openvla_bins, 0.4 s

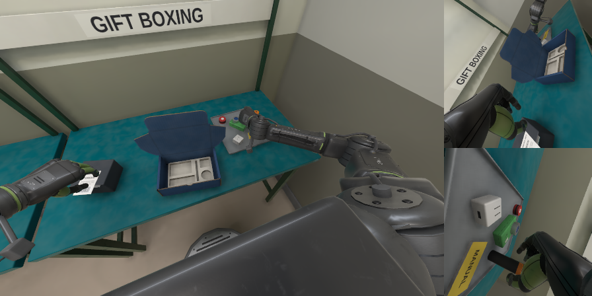R 152 -147 733, 54 -25 80, -81 -42 42, 30, tips 15 16 125, 15 77 125, 6 44 75, -10 40 66, -22 39 60. L -391 95 436, -15 24 96, -55 78 -28, 13, tips 15 -27 124, 15 -66 126, 6 -44 74, -10 -40 66, -21 -39 60. Base. Head -20 53. Camera 585, 0 -59 -80

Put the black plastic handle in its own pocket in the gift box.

130 128 131 128 128 128 79 128 128 128 128 128 128 128 128 128 128 128 128 128 128 128 128 128 128 128 128 128 35 128 128 128 128 128 128 128 128 128 128 128 128 128 128 128 128 128 128 128 128
